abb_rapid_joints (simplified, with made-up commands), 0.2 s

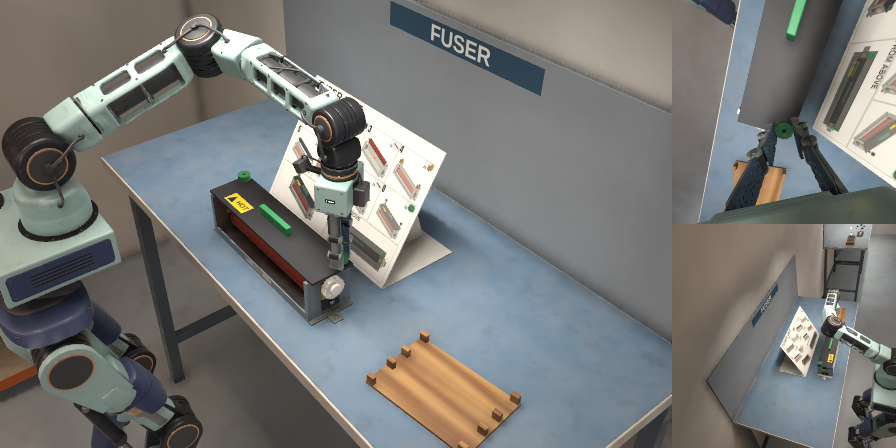R joints 2 68 -82 87 67 84 150, 419 -389 128, 0 1 -100, 83 56 0, 26. Torso joints 388. Base. Camera -201 -1254 1013, 46 65 -61, 81 -59 -2
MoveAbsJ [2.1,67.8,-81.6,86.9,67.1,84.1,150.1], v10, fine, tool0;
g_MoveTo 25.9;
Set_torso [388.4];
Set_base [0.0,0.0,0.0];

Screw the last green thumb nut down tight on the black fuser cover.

MoveAbsJ [2.2,67.7,-81.6,86.9,67.1,84.1,150.0], v10, fine, tool0;
g_MoveTo 36.1;
Set_base [0.1,0.0,0.0];
